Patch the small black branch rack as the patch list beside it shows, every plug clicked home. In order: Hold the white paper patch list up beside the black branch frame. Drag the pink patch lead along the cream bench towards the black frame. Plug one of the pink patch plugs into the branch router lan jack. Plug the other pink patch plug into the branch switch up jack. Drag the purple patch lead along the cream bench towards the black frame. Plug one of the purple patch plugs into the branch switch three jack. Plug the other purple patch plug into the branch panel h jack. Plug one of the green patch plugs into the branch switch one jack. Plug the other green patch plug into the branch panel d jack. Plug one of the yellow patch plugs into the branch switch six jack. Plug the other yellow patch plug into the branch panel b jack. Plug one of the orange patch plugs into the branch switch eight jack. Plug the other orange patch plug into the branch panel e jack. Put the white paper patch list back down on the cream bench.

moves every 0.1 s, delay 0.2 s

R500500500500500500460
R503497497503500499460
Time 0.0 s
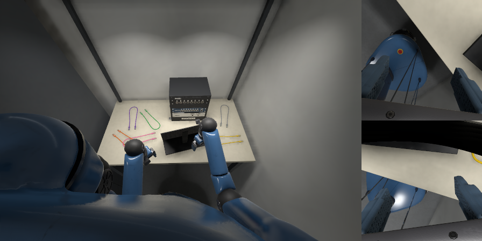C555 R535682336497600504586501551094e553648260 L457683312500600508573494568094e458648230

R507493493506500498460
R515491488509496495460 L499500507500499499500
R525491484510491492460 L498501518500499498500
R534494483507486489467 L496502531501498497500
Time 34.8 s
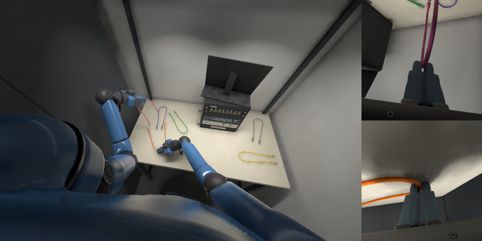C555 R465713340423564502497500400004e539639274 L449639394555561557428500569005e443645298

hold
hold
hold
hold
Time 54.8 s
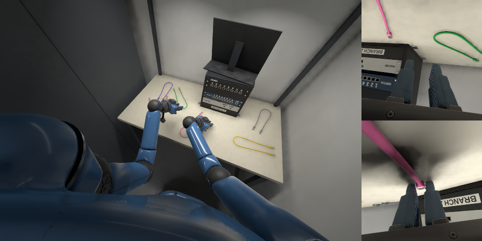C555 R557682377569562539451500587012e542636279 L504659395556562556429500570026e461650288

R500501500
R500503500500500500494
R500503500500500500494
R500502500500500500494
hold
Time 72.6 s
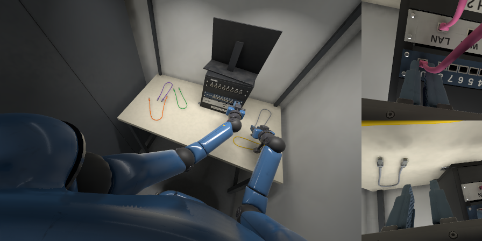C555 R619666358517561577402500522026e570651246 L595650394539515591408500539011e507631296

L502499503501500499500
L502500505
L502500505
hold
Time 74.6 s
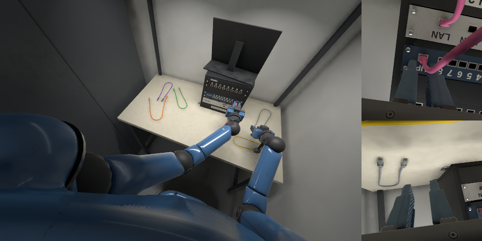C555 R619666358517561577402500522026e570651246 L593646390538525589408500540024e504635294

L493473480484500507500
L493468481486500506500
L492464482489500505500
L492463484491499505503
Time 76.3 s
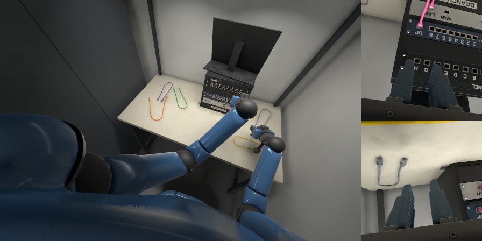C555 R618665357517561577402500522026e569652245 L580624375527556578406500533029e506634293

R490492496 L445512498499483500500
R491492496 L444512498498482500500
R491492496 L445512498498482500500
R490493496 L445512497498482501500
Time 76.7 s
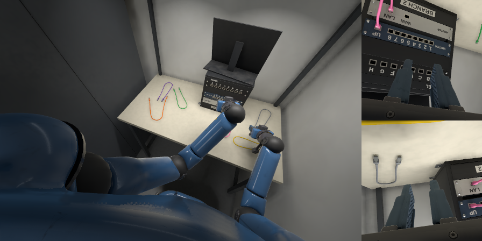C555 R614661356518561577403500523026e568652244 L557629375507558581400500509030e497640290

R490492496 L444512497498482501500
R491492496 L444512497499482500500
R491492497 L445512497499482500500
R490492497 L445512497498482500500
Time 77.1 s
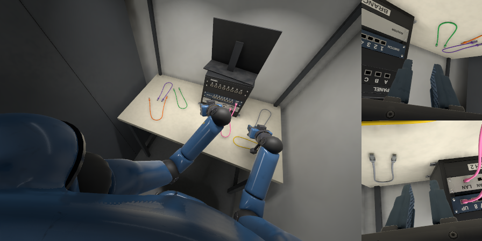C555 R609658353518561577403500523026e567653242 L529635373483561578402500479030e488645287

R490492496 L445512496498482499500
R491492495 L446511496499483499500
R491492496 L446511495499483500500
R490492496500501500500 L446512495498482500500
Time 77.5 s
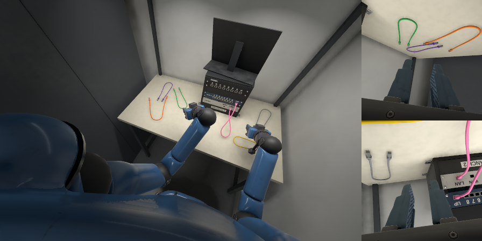C555 R605654352518561577403500523026e565653241 L505640372464563569411501454030e479648284

R490492496 L447512495498482499500
R491492496 L447512495499483499500
R491492496 L447511495499483500500
R491492496 L447511495499482499500
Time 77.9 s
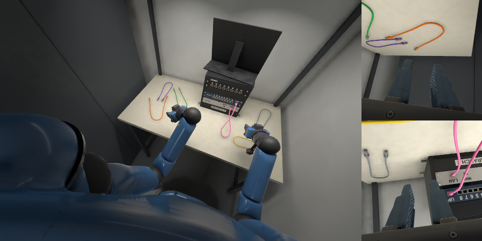C555 R601651350519561577403500524026e564653240 L484645370450565558425500434030e472651282

R490492496 L447512495499482499500
R490492496 L448512495499483499500
R491492496 L448511494499483499500
R491493496 L448511494499483499500
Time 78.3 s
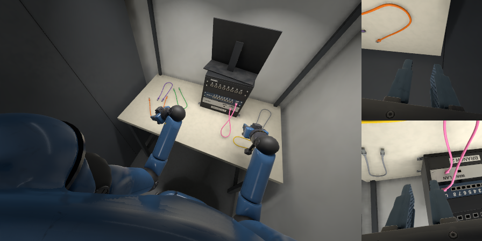C555 R596647348519561577403500524026e563653239 L457651368436567539448500415030e466651281

R491492496 L449511495500483499500
R491492496 L449512495500483499500
R490492496 L449512495499483499500
R490492496500501500500 L449511495500483498500
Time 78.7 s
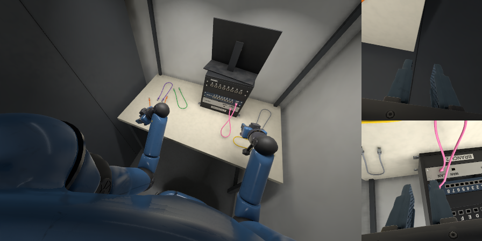C555 R593644347519561577403500524026e563653238 L436656365430568523469500405030e461651283

R491492496 L449511495500483498500
R491492496 L450511495500483499500
R491492497 L451511495500484499500
R491492497 L451511495500484499500
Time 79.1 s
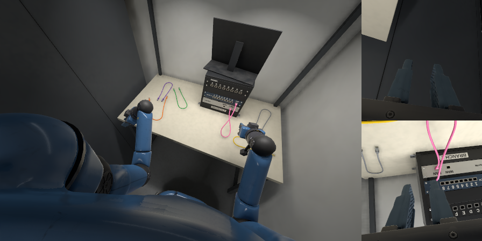C555 R589641345519561576403500525026e562653238 L413661363429570503496500400030e456650288

R491493496 L453510495500484499500
R492494497 L464508497501488499500
R495496498 L477505499501492499500
L489502499
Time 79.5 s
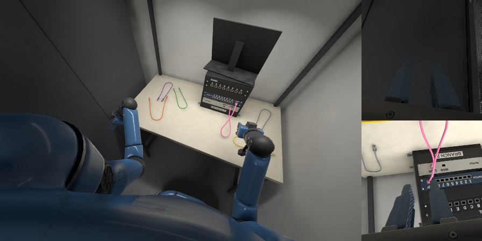C555 R584637343519561576403500524026e562653239 L392666360432571486520500402030e449647295

hold
hold
hold
hold
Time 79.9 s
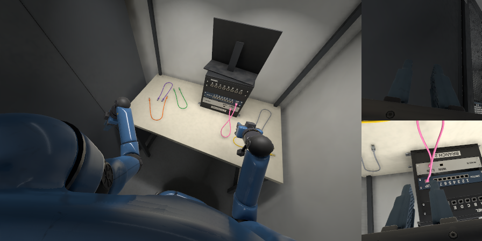C555 R584637343519561576403500525026e562653239 L388668360433572483525500403030e448647296

B503501496
R500499500 B508503489
B513505481
B518506475
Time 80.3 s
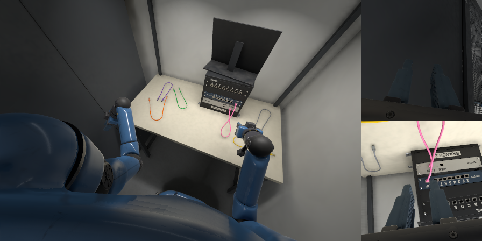C554 R584637343519561577403500524026e562653240 L388667361433572483525500403030e449647298

B524508468
B528509462
L500500501 B531510457
B533510454
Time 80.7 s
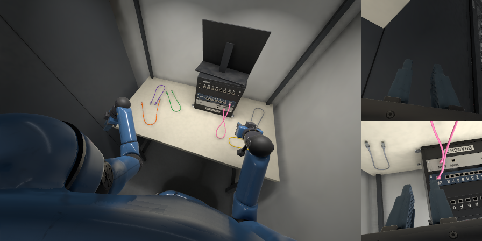C555 R584636343519561577403500524026e562653240 L388667360433572483525500403030e449647299

B535511451
B537512449
B538512448
B537511448
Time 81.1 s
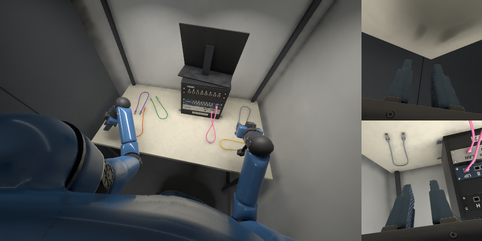C555 R584636343519561577403500524026e562653239 L388667360433572483525500403030e448647296

B536511449
B534511452
B532510456
B528509461
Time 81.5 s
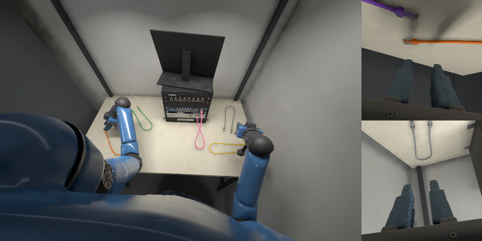C555 R584637343519562576403500524026e562653239 L388668360433572483525500403030e449647299

B524508466
B519507472
B515505479
B510503487
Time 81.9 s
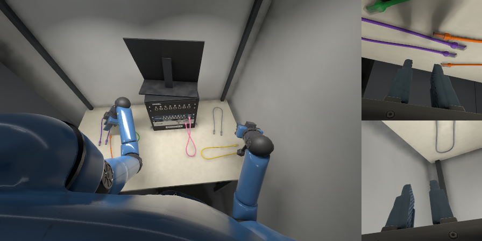C555 R584637343519562576403500524026e562653239 L388668360433572483525500403030e449647297

B504501494
hold
hold
hold
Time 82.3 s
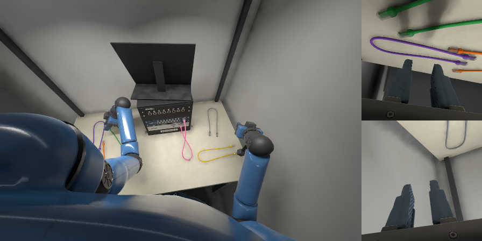C555 R584637343519562576403500524026e562653238 L388668360433572483525500403030e448647296

hold
hold
hold
hold
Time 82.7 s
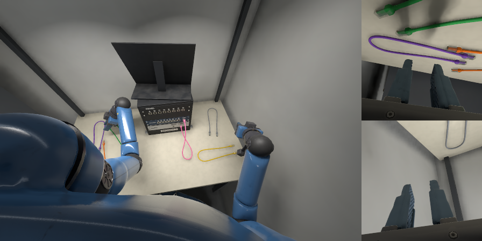C555 R584637343519561576403500524026e562653239 L388668360433572483525500403030e448647296

hold
R499506499 L494500506
R499515500 L488500514
R498526501 L480499525500499500500
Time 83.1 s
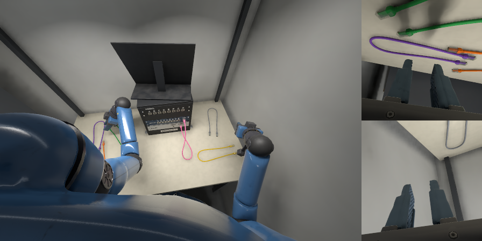C555 R584638343519561576403500524026e562653238 L387668361433572483525500403030e447646298

R497535501500499500500 L474499533
R496539501 L471499536
R497538501 L473500535
R498529501 L479500528
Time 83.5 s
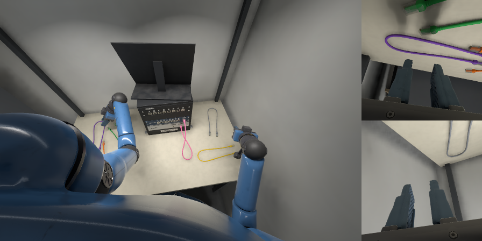C555 R582652343519562577403500524026e560654229 L376667374433572482526500403030e441638310

R499519501500499500500 L486499518501500500500
R500509500 L493499509
R501502500
hold
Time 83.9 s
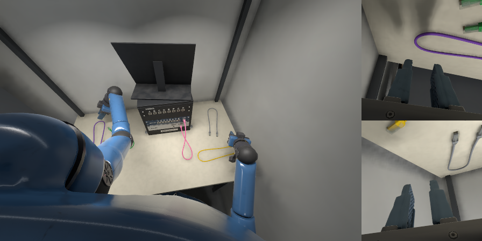C555 R582661344518562577403500523026e559654225 L370667383433572482526500404030e436631319

hold
L495506500499500502490
L490512500499500504500
L485519500498500506500
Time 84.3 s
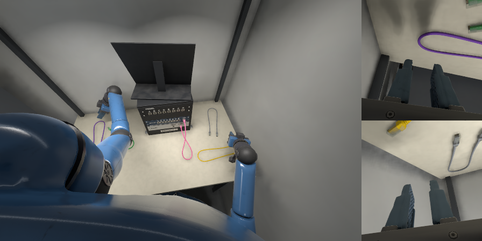C555 R582661344518562577403500523026e559654225 L369668384433572482526500404030e436630320

L481524500498500508500
L483524500498500507500
L488521500499500504500
L494514501500500502500
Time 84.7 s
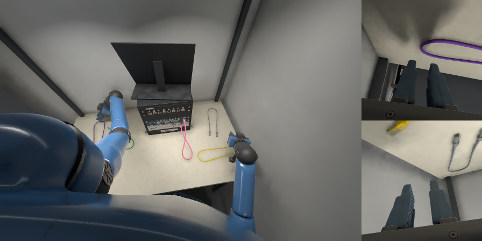C555 R582661344518562577403500523026e559654225 L362677383426564479527500404020e434627322

R500500499 L498508500
hold
L500501499
hold
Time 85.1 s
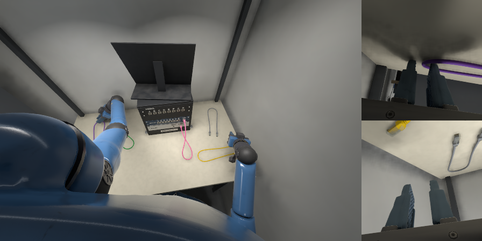C555 R582662344518562577403500523026e559654225 L359682384424562479527500404020e433624325

L500501499500500500481
hold
hold
hold
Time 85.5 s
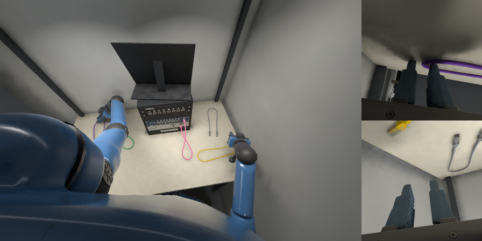C555 R582662344518562577403500523026e559654225 L359682384424561479527500404020e433625324

hold
hold
L499501501
hold
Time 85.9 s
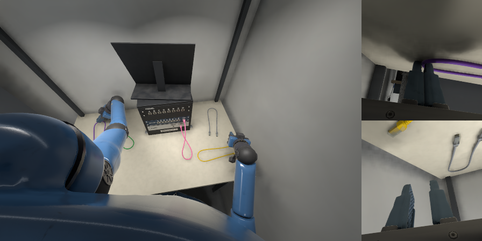C555 R582661344518562577403500523026e559654225 L359682383424561479527500404005e432625324

hold
L499498501
L499494501
L500488500
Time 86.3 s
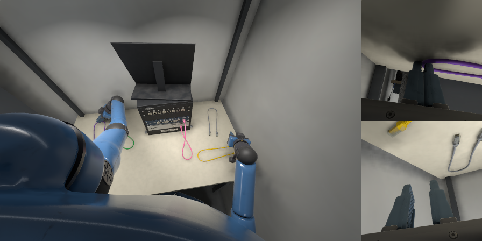C555 R582661344518562577403500523026e559654225 L359682384424562479527500404004e433625324

L500482499
L500474499
L500469499
L500463500
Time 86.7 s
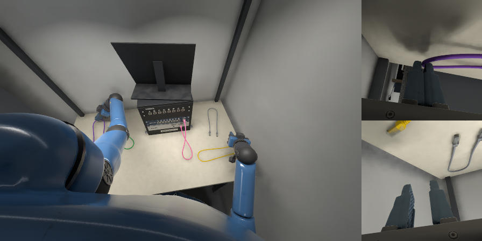C555 R582661344518562577403500523026e559654225 L359672383424562479527500404004e433627322

L500456500
L500451500
L500449500
L500448500
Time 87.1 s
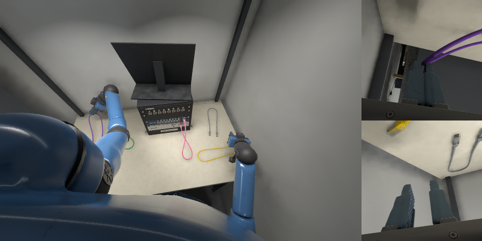C555 R582661344518562577403500523026e559654225 L359653383424562479526500404004e434627322

L500448500
R500499500 L501451500499502500500
R500498500500501500500 L503455500500504500500
R499496501 L507461499500507500500
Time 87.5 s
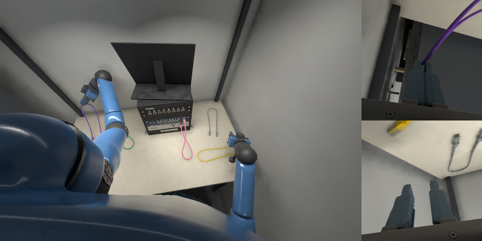C555 R582661344518562577403500523026e559654225 L360633384424562480525500403004e432623325

R499495501500502500500 L510467499500510500500
R500494500500503500500 L514474500500514501500
R499492501500503500500 L518481501500517500500
R498491501500503500500 L523488500499521500500
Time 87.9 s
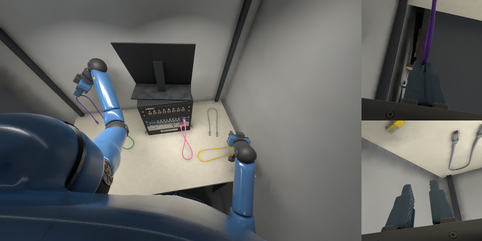C555 R582659344520562576403500526026e560654226 L364618384422562493509500400004e434625325

R498490501500504500500 L528493500500524500500
R499489501500504500500 L532496501500526500500
R498489502500504500500 L535498501500527500500
R498489502500504500500 L538499501500528500500
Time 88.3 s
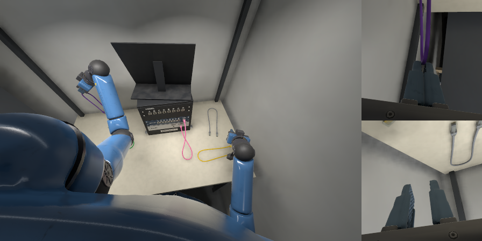C555 R581655345525562575405500531026e560654229 L377614384424562521473500404004e439633317

R498488501500504500500 L540499501500528500500
R498489501500504500500 L540499500500527500500
R498489502500504500500 L540500500500525500500
R498490501500504500500 L537500500500523500500
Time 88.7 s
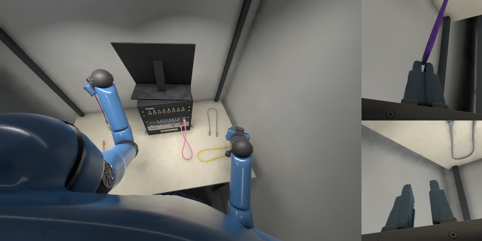C555 R580650346530562573408500538026e560654233 L396613384442561554432500427004e444641308

R498492501500503500500 L533500500500520499500
R498493501500502500500 L527500500500516499500
R499494501500502500500 L522500500500513500500
R499496500 L516500500500509500500
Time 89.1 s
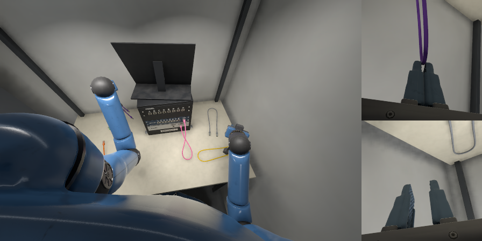C555 R579646346533562571409500542026e560653237 L410613384460561568414500449004e446644302

R499497500500501500500 L510500500500506499500
L505500499
L501500499500501500500
hold
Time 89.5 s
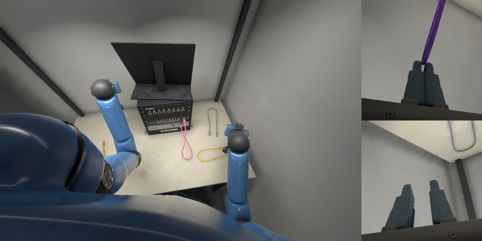C555 R579645346534562571410500543026e560653238 L414613383465562571410500456004e446644301

L500499500
hold
B498500502
B491498508
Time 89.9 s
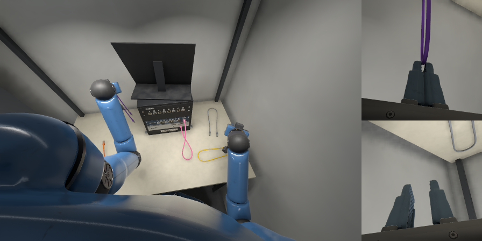C555 R579645346534562571410500543026e560653238 L414613383465562571410500456004e446644301

B479494517
B467491527
B457488536
B449486543
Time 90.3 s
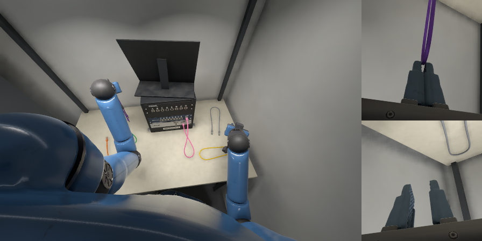C555 R579646345534562571410500543026e559653236 L414614383465562570410500456004e446644299

B444484548
B441483550
B441482551
B443483550
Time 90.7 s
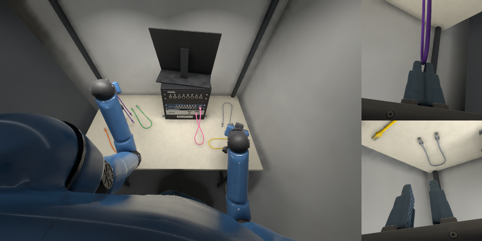C555 R579645346534562571410500543026e560653238 L414613384466562571410500456004e447644301

B447484546
B454487540
L501501502 B462490533
B473493524
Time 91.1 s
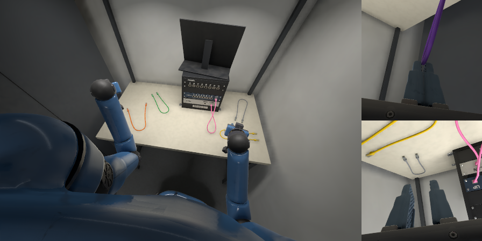C554 R579645347534561571410500543026e560653239 L414613384466561571410500456004e447645302

B484496514
hold
hold
hold
